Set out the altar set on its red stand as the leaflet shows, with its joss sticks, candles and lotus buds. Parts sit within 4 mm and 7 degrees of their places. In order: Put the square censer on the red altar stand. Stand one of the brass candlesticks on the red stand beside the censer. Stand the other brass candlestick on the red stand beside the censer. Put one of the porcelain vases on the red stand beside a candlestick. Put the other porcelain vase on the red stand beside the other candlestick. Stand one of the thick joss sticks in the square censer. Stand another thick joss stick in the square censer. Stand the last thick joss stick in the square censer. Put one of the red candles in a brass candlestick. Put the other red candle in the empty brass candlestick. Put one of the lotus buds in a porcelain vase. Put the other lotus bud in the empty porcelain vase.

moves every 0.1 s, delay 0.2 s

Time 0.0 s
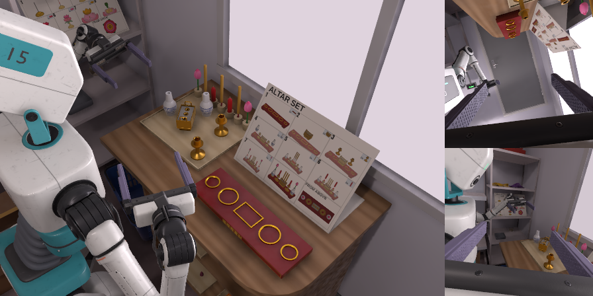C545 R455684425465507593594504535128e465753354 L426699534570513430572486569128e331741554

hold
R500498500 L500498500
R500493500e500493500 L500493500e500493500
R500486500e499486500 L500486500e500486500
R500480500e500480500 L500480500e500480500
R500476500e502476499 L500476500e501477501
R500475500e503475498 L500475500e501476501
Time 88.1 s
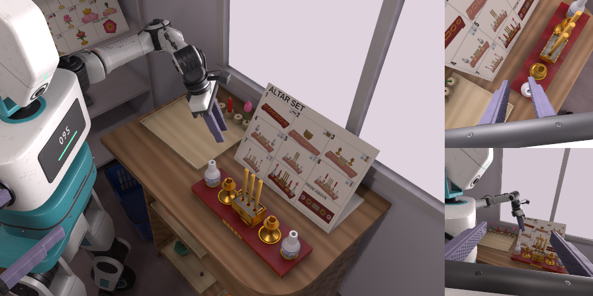C545 R417649362552507585585504448128e367718312 L499711481534594496487501401038e443670551

L494513555501491500500
L496513555500491500500
L499514555500491499500
L502514554500491499500
L504515554500491500500
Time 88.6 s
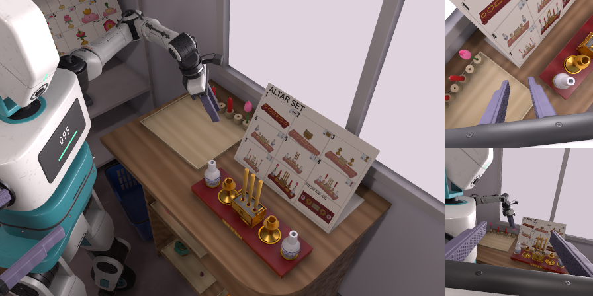C545 R417649362552507585585504448128e367718312 L495718511535594502504500400038e419669564

L505516554501491500500
L507517553501491499500
L509518552500491499500
L511519549500491499500
L511520543501492499500
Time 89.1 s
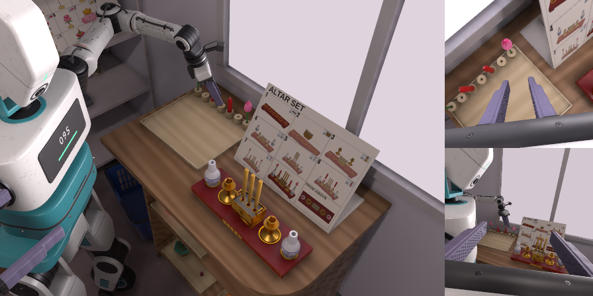C545 R417649362552507585585504448128e367718312 L497727540535593508521500402038e405666567

L509520532501493499500
L506519521501494499500
L503512510
hold
L500500500500499500500
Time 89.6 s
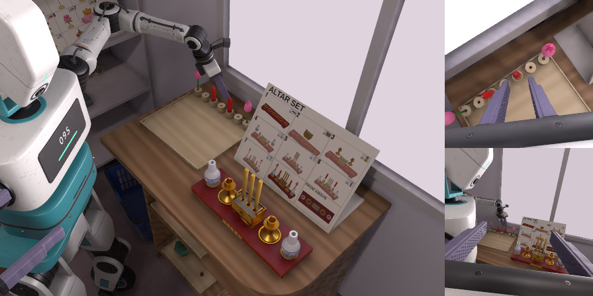C545 R417649362552507585585504448128e367718312 L502737558535593513534501406038e405666567

hold
hold
L505512501
L510525503
L511530504
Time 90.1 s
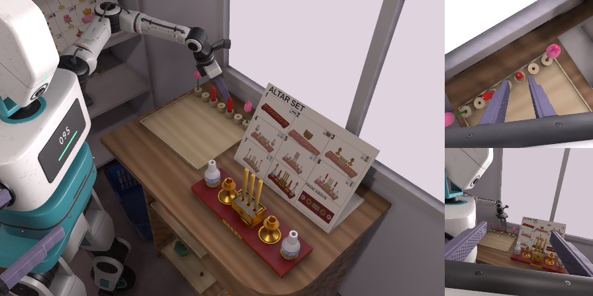C545 R417649362552507585585504448128e367717312 L502738559535593513534501406038e407667567

L510527504500501499488
L507520503
L505512502500500500500
hold
hold
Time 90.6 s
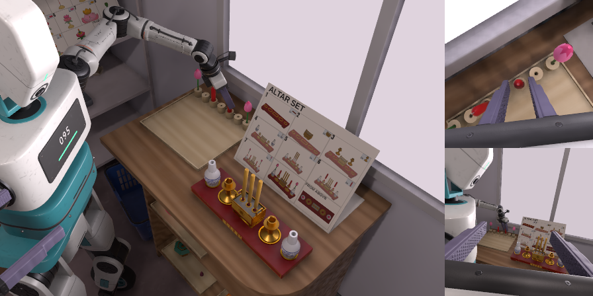C545 R417649362552507585585504448128e367717312 L507751560535593513534500406038e412670566

L500500500
L500500500500500500489
hold
hold
hold
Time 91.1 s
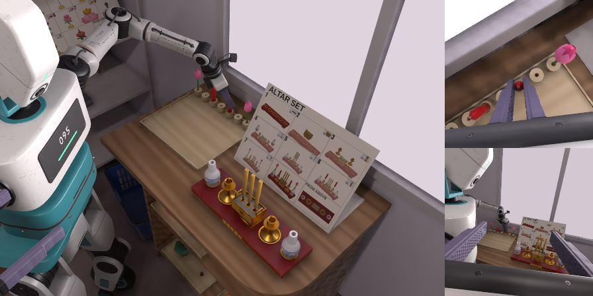C545 R417649362552507585585504448128e367717312 L507752560535593513534500406017e412670566

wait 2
L500488500
L500474500
L500463499
L501458496500502500500
L503455487500506500500
L505455477500509500500
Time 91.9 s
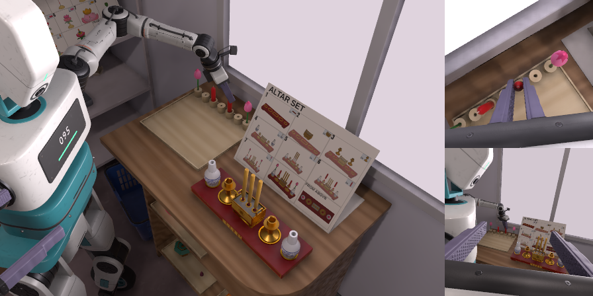C545 R417649362552507585585504448128e367717312 L507740560535593513533500406017e410668566

L507459467500510500500
L508464461500511500500
L509468457500511500500
L510471456500511500500
L510472455499511500500
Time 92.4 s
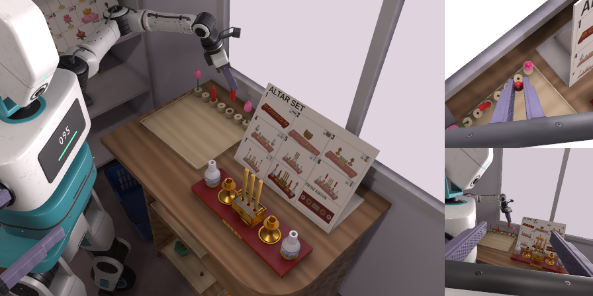C545 R417649362552507585585504448128e367718312 L511716542537593506514500401017e418669564

L510474454499511501500
L510475453500511501500e533498484
L510476452500511500500e533495482
L509477451500511500500e531496481
L509479451500511500500e532496476
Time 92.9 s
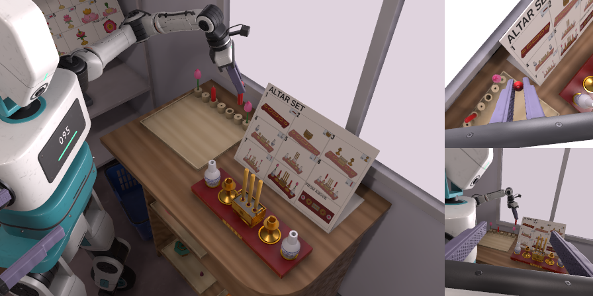C545 R417649362552507585585504447128e367717312 L516703519537593498495500400017e435669556

L510479451500511500500e531494474
L510480451499511500500e529493473
L510482450499511500500e528490470
L511483450500511499500
L510484449500511499500
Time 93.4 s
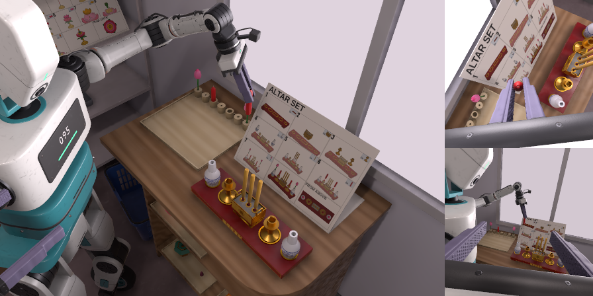C545 R417649363552507585585504447128e367718312 L522691490535593490473499404017e452665542

L510485449500512500500
L510488449500512500500
L510491448499512499500
L510495447499512499500
L510501447500512500500
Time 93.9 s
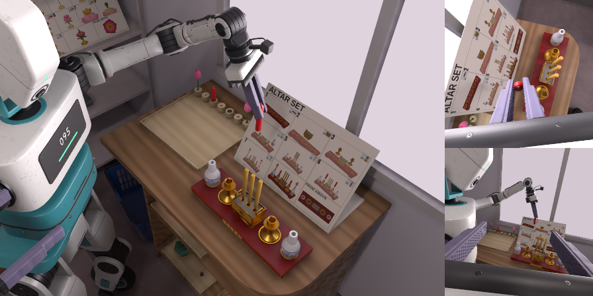C545 R417649362552507585585504447128e367718311 L528684464532593483454500411017e465660522

L510509449500512500500e510496464
L510518452499512499500
L508529458499511499500
L507539465499509499500
L506545472500507499500
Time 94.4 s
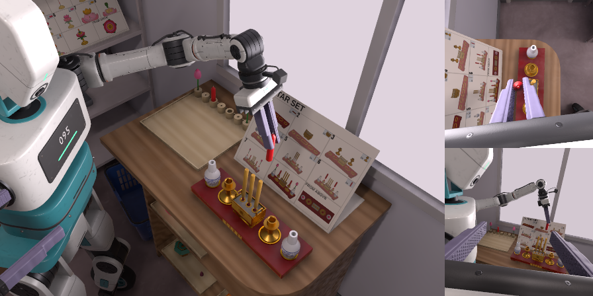C545 R417649362552507585585504447128e367718312 L533688437527593476435499424017e470660502

L504548478500506500500
L503546483499506500500
L502542486499505500500
L502535490500504499500
L501527493500504499500
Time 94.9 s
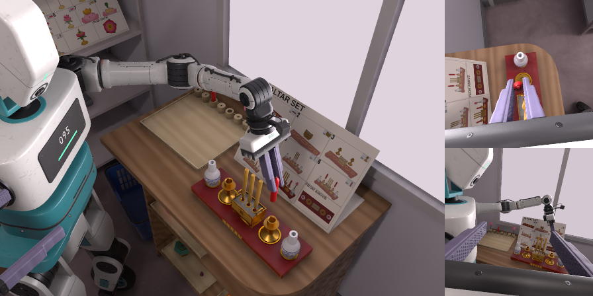C545 R417649362552507585585504447128e367717312 L536715423524593472425499434017e471673496

L500515496
L500505499500501500500
hold
hold
L500503500e500498502
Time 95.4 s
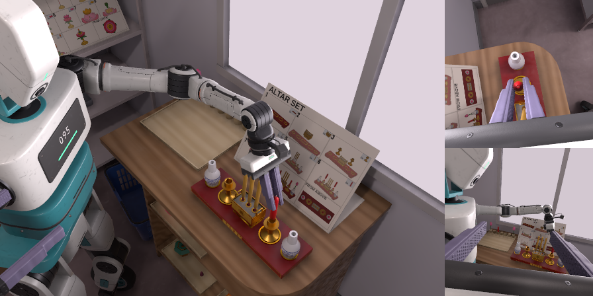C545 R417649362552507585585504448128e367717312 L536723421523593471422500437017e471677495

L500507501499500500500
L500509501
L500510500
L500511500
L500512500
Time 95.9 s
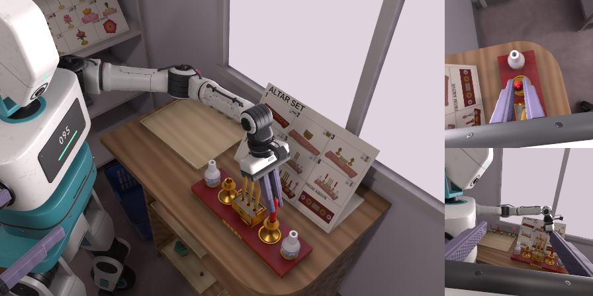C545 R417649362552507585585504448128e367717312 L536727421523593470422499437017e471678496

L500509500
L500505500
L500502500
hold
hold
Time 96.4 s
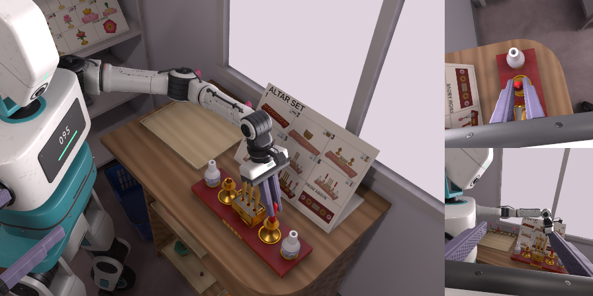C545 R417649362552507585585504448128e367717312 L536730421523593470422499437017e471680496

L500500500500500500517
hold
hold
hold
hold
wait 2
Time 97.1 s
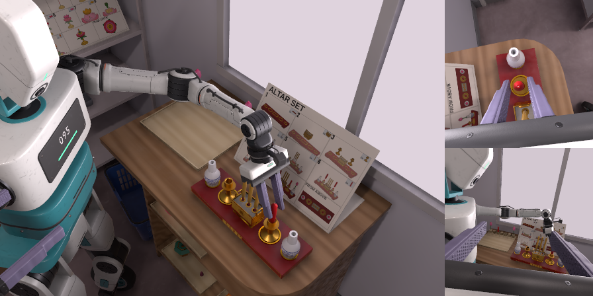C545 R417649362552507585585504448128e367717312 L536730421523593470422499437034e471680496

hold
hold
hold
hold
L500488500
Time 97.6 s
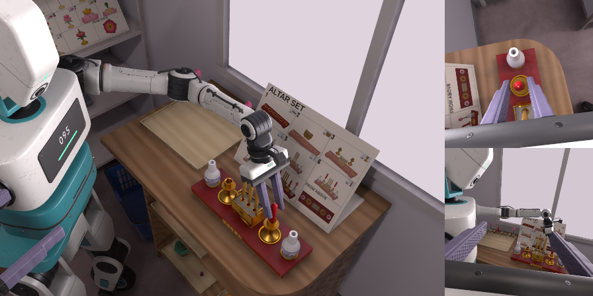C545 R417649362552507585585504448128e367717312 L536730421523593470422499437034e471680496

L500475500
L499464502500498500500
L498459506501496500504
L495459518500493500500
L491464532500489500500e498484528
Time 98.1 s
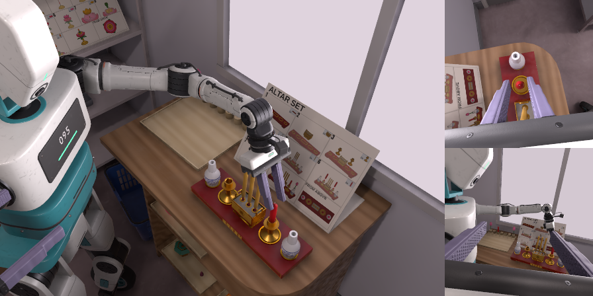C545 R417649362552507585585504448128e367717312 L536716422524593471424500435034e471673496

L488475543500487501500e495489538
L486484548500487501500
L485494550501487501500
L485499551501487501500
L484503552500487502500
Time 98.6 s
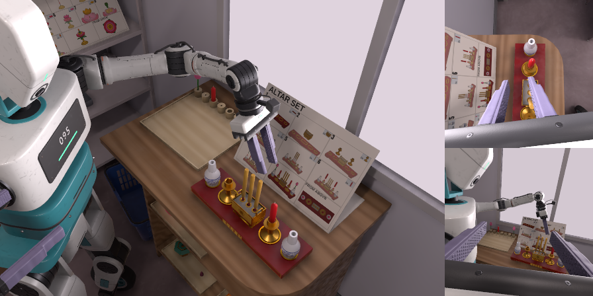C545 R417649362552507585585504448128e367718312 L528704447531593479443500418038e467669516

L484506552500487502500
L484508551500488501500
L484508551501488501500
L484509551501488501500e472500537
L484510551500488501500
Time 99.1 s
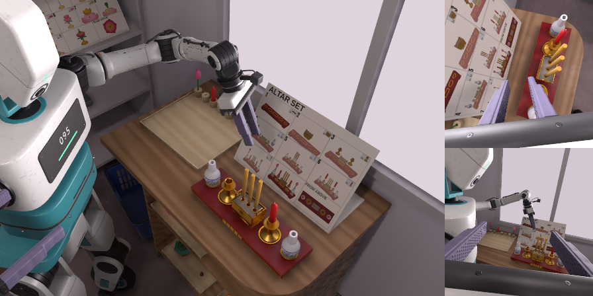C545 R417649362552507585585504448128e367718312 L520706473534593485462499407038e456673538

L484510551500488501500
L485510551500488501500
L485511550501488501500
L484511550501489501500
L484511550500489501500
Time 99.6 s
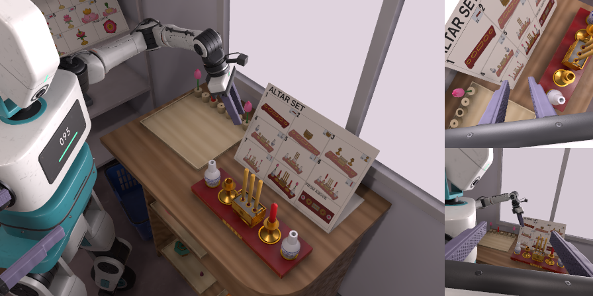C545 R417649362552507585585504448128e367718311 L511712500535593494484499401038e437673555

L484512550500488501500
L484512550501488501500
L484512550501488501500
L484513550500488501500
L484514550500488501500
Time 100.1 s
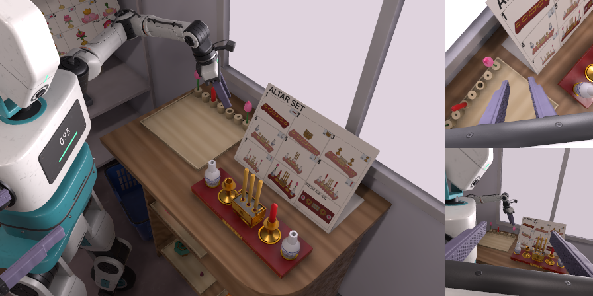C545 R417649362552507585585504448128e367718311 L501719530535594502509499400038e416670565

L484515550500488501500
L485515550501488500500
L485516549501487500500
L484517548500487501500
L485518545500488501500
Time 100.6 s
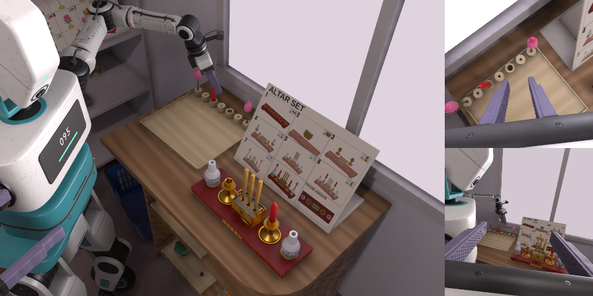C545 R417649362552507585585504448128e367718311 L492728558532594510532500405038e399663568

L487518539501488500500
L490518530501489500500
L494517520500491500500
L497511510500495500500
L499504503
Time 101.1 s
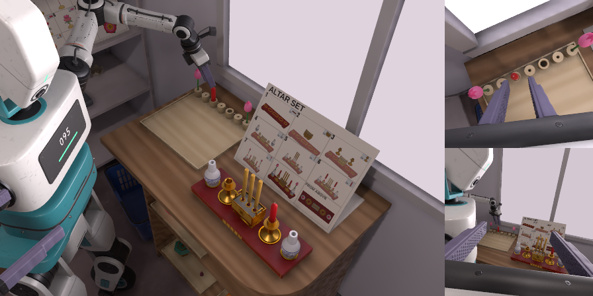C545 R417649362552507585585504448128e367718311 L487737574529594516549500413038e393660568

hold
hold
L504512502
L508525504
L510530505
L509527504500500500488
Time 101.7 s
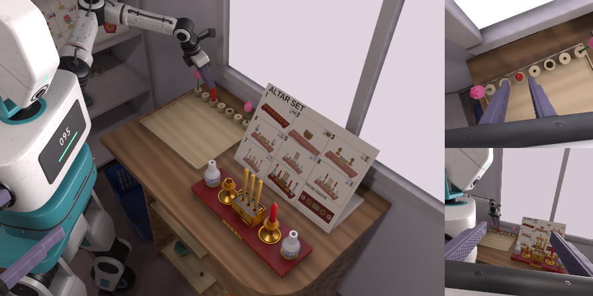C545 R417649362552507585585504448128e367718311 L487741575529594517550500413038e396661568

L506520503
L504512502
L502505501
hold
hold
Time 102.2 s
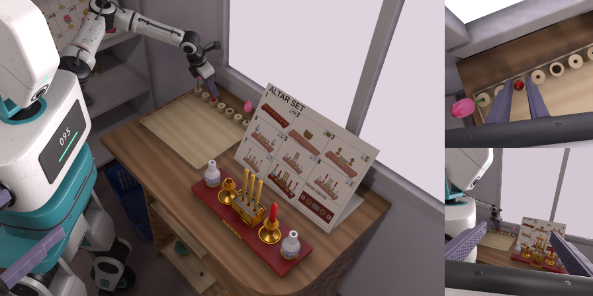C545 R417649362552507585585504448128e367718311 L491752577529594516550500413026e401664568

L499500500500500500489
hold
L500500500
hold
hold
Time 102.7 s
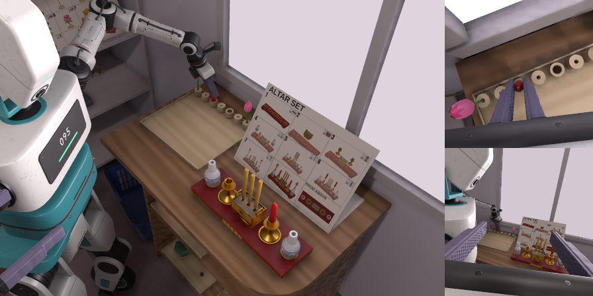C545 R417649362552507585585504448128e367718311 L491752577529594517550500413017e400664568

L500487500
L500474500
L500462499
L501456495500501500500
L502458482500504500500
L504464466500507500500
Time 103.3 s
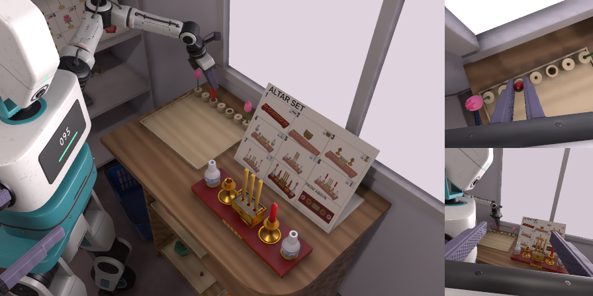C545 R417649362552507585585504448128e367718311 L491735575529594516549500413017e397662568

L506474454500508501500
L507483449500507501500
L507489447500507500500
L506492446499508500500
L506494445499508500500
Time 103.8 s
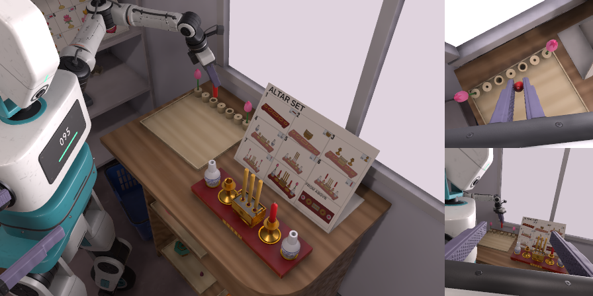C545 R417649362552507585585504448128e367718311 L495723549531594512536501407017e402664568

L507494445500507500500
L507495444500507500500e534511493
L506496445499507500500e536508489
L506497445499507500500e538508486
L506497445500507500500
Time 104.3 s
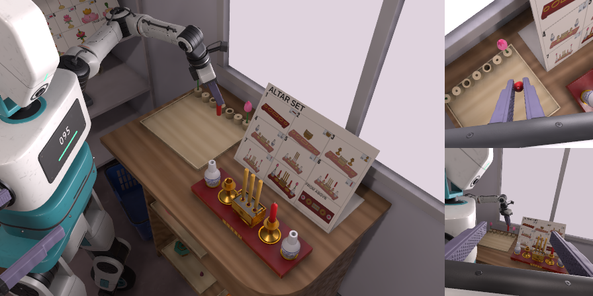C545 R417649362552507585585504448128e367717312 L498721522532594508524500403017e419670564

L506496445500507500500
L506497445499508500500
L507498445499508500500
L506498445500507500500
L506498445500507500500e537502464
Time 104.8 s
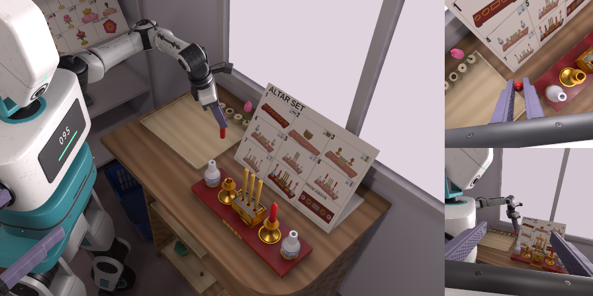C545 R417649363552507585585504447128e367717312 L502719492533594503510500401017e442676551

L506499445499508500500e533499463
L506501448499508500500
L505504453499507500500
L504508464499506500500
L503511475499506499500
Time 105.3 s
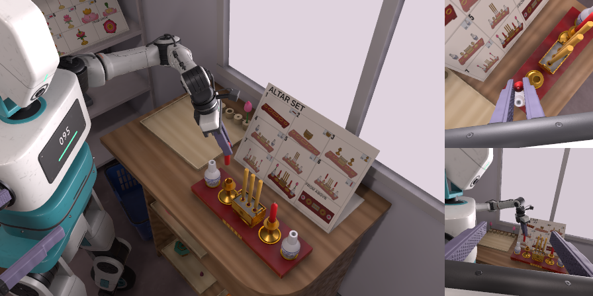C545 R417649362552507585585504447128e367717311 L505719463533595499497500400017e459677532

L501508487
L500503496500501500500
hold
hold
L500504500
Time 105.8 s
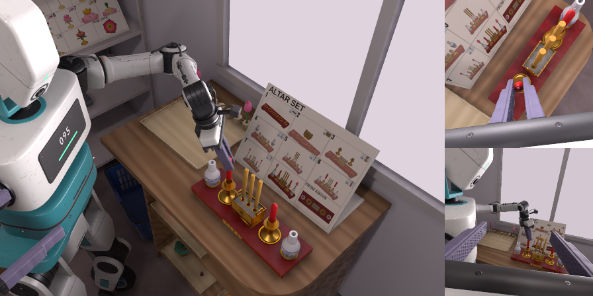C545 R417649362552507585585504448128e367718311 L506723456533594497492500400017e462679527

L500508500
L500510501
L500510501
L500511500
L500511500
